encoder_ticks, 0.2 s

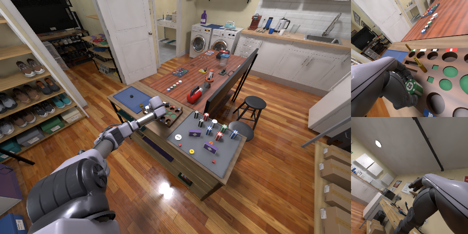R joints -52 32 129 -120 -32 141, 318 -250 189, 88 0 -47, 47 0 88, 96, tips 15 -12 123, 26 105 124, 5 106 125, -16 106 122, -40 102 103. L joints 5 52 78 16 -77 77, 414 716 71, 0 0 -100, -16 -99 0, 38, tips 13 -19 124, 23 -72 126, 5 -71 125, -12 -43 56, -28 -40 51. Torso joints 547. Base. Head 59 48. Camera 200 68 759, 34 57 -75, 86 -51 0
1458,2408,3517,681,1684,3655,96,15,-12,123,26,105,124,5,106,125,-16,106,122,-40,102,103,2105,2636,2940,2224,1168,2919,38,13,-19,124,23,-72,126,5,-71,125,-12,-43,56,-28,-40,51,547,0,0,2048,2722,2596

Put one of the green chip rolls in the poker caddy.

1458,2408,3517,681,1683,3655,96,15,-12,123,26,105,124,5,106,125,-16,106,122,-40,102,103,2099,2656,2962,2243,1151,2925,49,14,-13,124,24,-79,125,5,-77,125,-12,-42,61,-28,-39,56,547,0,0,2048,2720,2596
